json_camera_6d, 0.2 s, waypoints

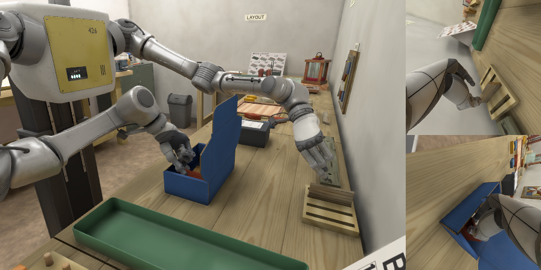R -49 106 676, 44 88 -18, 40 -1 92, 0, tips 17 40 133, 18 59 136, 7 48 68, -11 46 60. L 308 92 604, 52 86 0, 42 -25 87, 18, tips 15 -27 134, 16 -76 135, 7 -47 80, -11 -43 71. Base. Camera 407, 0 -93 -37
{"right": {"position": [-0.049, 0.106, 0.676], "rotation": [-0.803, 0.479, 0.354, 0.398, -0.011, 0.917], "gripper": 0.000, "thumb": [0.017, 0.040, 0.133], "index": [0.018, 0.059, 0.136], "middle": [0.007, 0.048, 0.068], "ring": [-0.011, 0.046, 0.060]}, "left": {"position": [0.308, 0.092, 0.604], "rotation": [-0.750, 0.450, 0.485, 0.415, -0.251, 0.874], "gripper": 0.018, "thumb": [0.015, -0.027, 0.134], "index": [0.016, -0.076, 0.135], "middle": [0.007, -0.047, 0.080], "ring": [-0.011, -0.043, 0.071]}, "base": [0.000, 0.000, 0.000]}

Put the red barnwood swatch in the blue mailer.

{"right": {"position": [-0.049, 0.110, 0.677], "rotation": [-0.809, 0.470, 0.352, 0.395, -0.008, 0.919], "gripper": 0.000, "thumb": [0.021, 0.078, 0.113], "index": [0.026, 0.017, 0.109], "middle": [0.007, 0.048, 0.068], "ring": [-0.011, 0.045, 0.061]}, "left": {"position": [0.307, 0.104, 0.601], "rotation": [-0.742, 0.460, 0.487, 0.416, -0.254, 0.873], "gripper": 0.018, "thumb": [0.014, -0.027, 0.134], "index": [0.016, -0.076, 0.135], "middle": [0.007, -0.047, 0.079], "ring": [-0.011, -0.043, 0.072]}, "base": [0.001, -0.001, 0.000]}
